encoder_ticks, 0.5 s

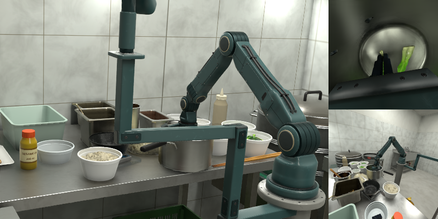R joints -1 51 93 -1 36 -90, 510 13 817, 0 2 -100, 100 2 0, 5. Camera -854 919 1409, 84 -50 -24, -49 -87 7
2038,2624,3108,2034,2461,1027,5

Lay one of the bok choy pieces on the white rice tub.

2040,2589,3104,2033,2500,1026,7
